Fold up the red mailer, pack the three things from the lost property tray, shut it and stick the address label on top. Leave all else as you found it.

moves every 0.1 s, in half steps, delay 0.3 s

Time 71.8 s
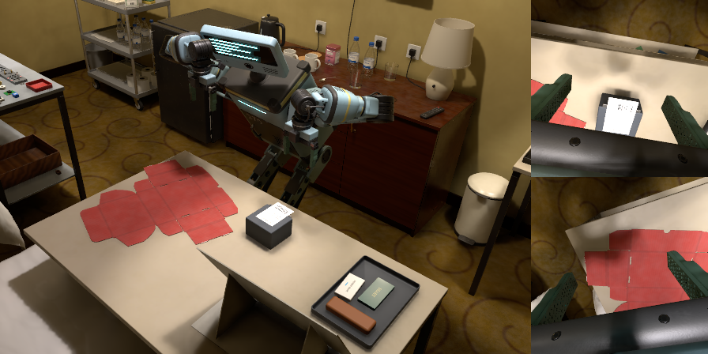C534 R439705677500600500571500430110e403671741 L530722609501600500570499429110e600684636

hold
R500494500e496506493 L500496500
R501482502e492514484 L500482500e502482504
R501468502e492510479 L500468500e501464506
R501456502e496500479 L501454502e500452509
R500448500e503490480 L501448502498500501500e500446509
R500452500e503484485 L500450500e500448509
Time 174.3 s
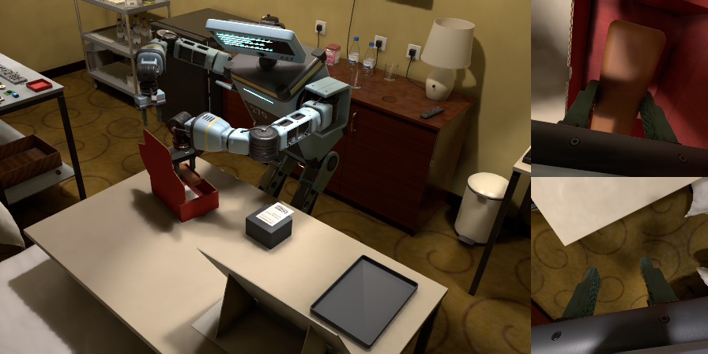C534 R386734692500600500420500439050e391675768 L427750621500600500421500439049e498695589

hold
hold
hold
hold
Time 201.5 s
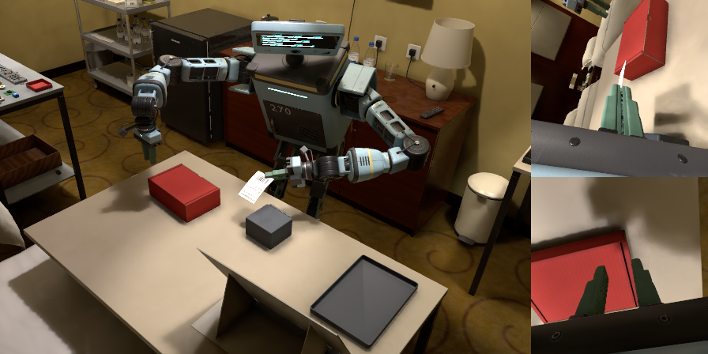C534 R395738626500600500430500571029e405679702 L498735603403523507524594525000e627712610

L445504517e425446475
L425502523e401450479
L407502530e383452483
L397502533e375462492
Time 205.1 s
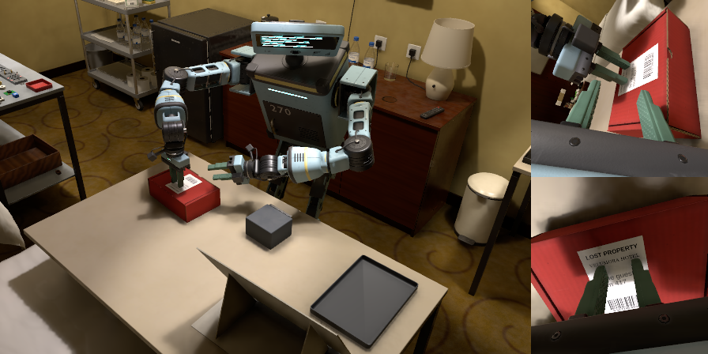C534 R421755616500600500429500571029e411686691 L452740614404523518527592528046e580710600

R504512504 L540484446518522497500e511536516
R502518502 L549486438520526497500e502522510
L530486463512516501500
R500504500 L510496490
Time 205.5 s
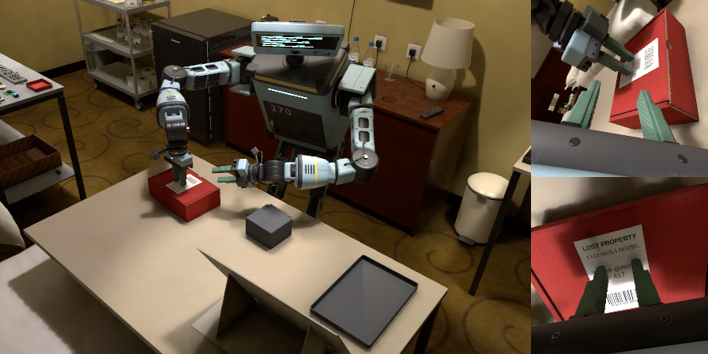C534 R423755618500600500429500571029e410686692 L457739608406523525530590531047e585724603

R502494502
R510486510
R523488523
R529502531
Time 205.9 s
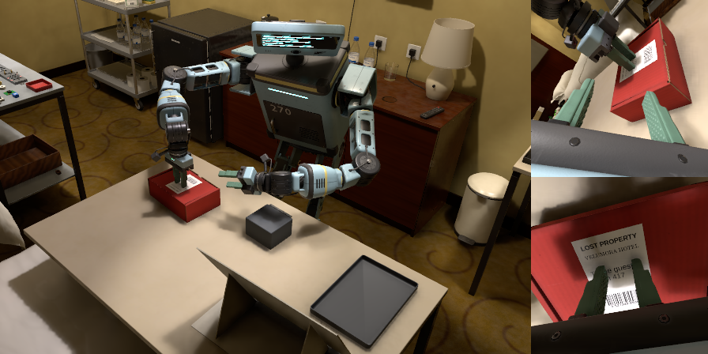C534 R423757618500600500429500571030e410687692 L464737600410521538535587535060e586727605

R519514519
R506516504 L498500500
R500512500
R500502500
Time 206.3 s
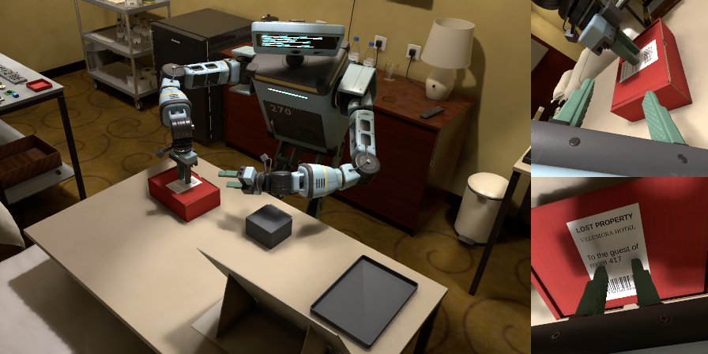C534 R427755622500600500429500571029e408685695 L463737600410521538535587535060e586727605

R502492504e500488502
R510484510
R523488523
R529502531
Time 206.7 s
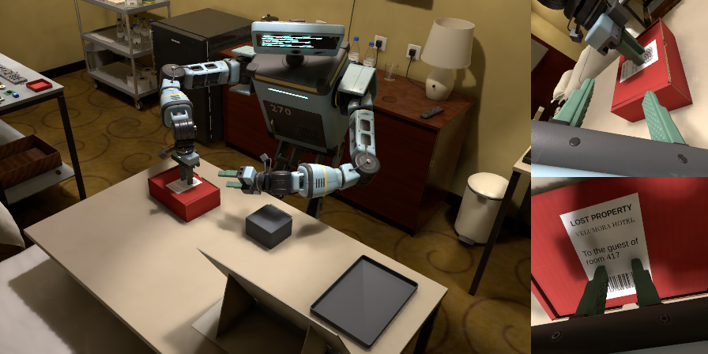C534 R428757623500600500429500571029e408686695 L463737600410521538535587535060e585727605

R519514519
R506518506
R500512500
hold
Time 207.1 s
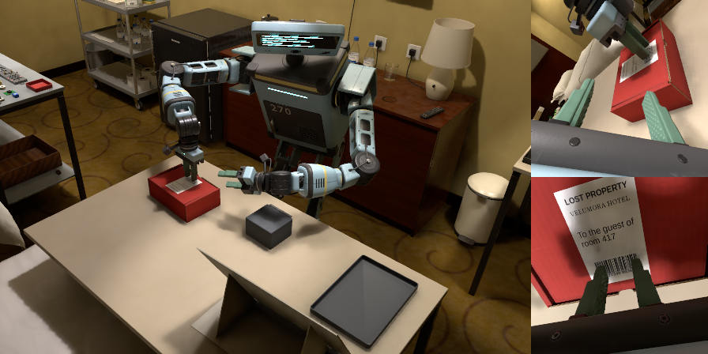C534 R432755627500600500429500571029e407684698 L463737600410521538535587535060e585727605

hold
R483462517500500500507
R462426538500500500521
R437424565
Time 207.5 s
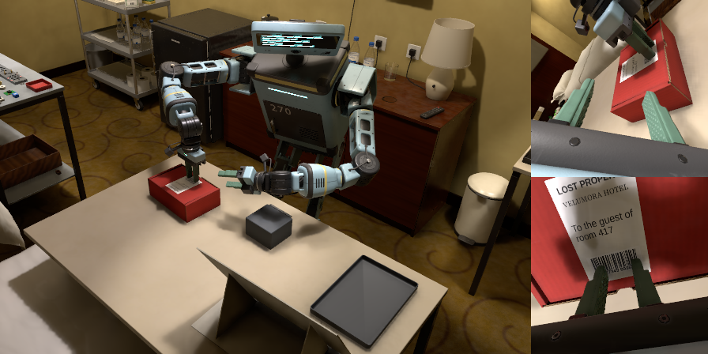C534 R433757628500600500429500571030e407684698 L463737600410521538535587535060e585727605

R422452586500500500516
R412464594e465488612
R412466592502500500516e473494609
R412466594e481500607
